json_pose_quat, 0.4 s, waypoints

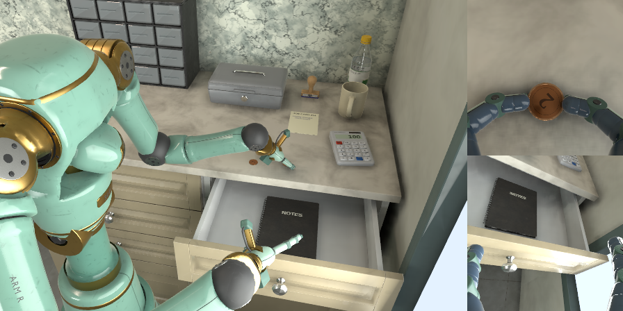R 404 -19 1009, 25 87 -43, 87 0 50, 83, tips 0 -50 96, 0 49 97. L 402 363 898, 47 47 -74, 71 -71 0, 20, tips 0 16 84, 0 -15 84. Camera 431 -496 1562, -16 78 -60, 98 21 0
{"right": {"position": [0.404, -0.019, 1.009], "rotation": [0.182, -0.501, -0.682, -0.501], "gripper": 0.083, "thumb": [0.000, -0.050, 0.096], "index": [0.000, 0.049, 0.097]}, "left": {"position": [0.402, 0.363, 0.898], "rotation": [0.138, -0.863, -0.356, -0.330], "gripper": 0.020, "thumb": [0.000, 0.016, 0.084], "index": [0.000, -0.015, 0.084]}}

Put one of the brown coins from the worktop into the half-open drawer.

{"right": {"rotation": [0.182, -0.501, -0.682, -0.500]}, "left": {"position": [0.391, 0.350, 0.924], "rotation": [0.133, -0.869, -0.358, -0.315], "gripper": 0.005, "thumb": [0.000, 0.013, 0.083], "index": [0.000, -0.012, 0.083]}}
